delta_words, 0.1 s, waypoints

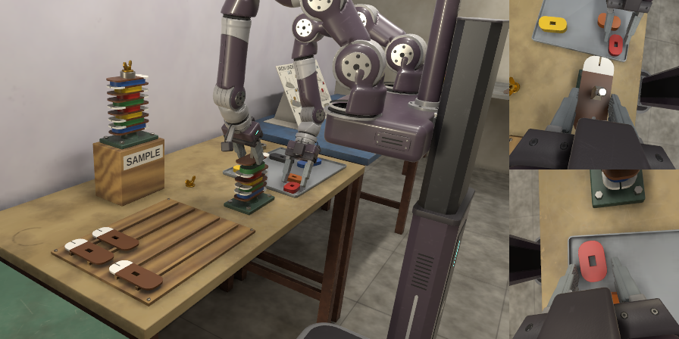R 163 539 1348, -22 87 -45, -89 1 46, 54. L 18 417 1208, 29 84 45, 85 0 -53, 49. Base. Camera 1347, 2 35 94, 100 -7 0

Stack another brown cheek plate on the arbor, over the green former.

R down 4 tipaway 0 L left 1 down 15 tipaway 0 close 10 B500500500
